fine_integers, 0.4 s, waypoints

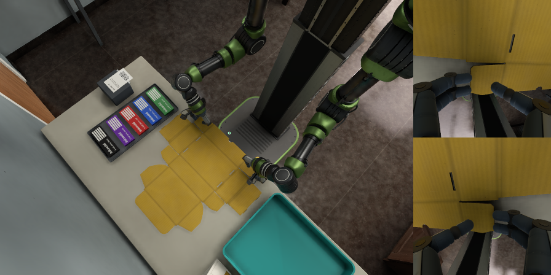R 393 -161 822, 0 20 -98, 1 -98 -20, 30, tips 0 -22 129, 12 25 133, -12 25 133. L 390 160 822, 0 -20 -98, 1 -98 20, 30, tips 0 23 130, 12 -24 132, -12 -24 132. Base. Camera 712 186 1943, -24 -23 -94, -72 69 2
39320,-16148,82236,-29383,-117,-7,2965,0,-2203,12938,1152,2474,13259,-1151,2470,13253,38989,16039,82209,29358,79,23,2981,0,2253,12976,1151,-2440,13228,-1152,-2437,13224,0,0,0

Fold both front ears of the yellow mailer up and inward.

39259,-12154,86556,-29355,-133,0,2522,0,-2267,12980,1152,1948,12993,-1151,1986,13054,38937,12121,86566,29328,63,3,2574,0,2273,12984,1151,-1965,13023,-1152,-1967,13019,-5,-11,-2
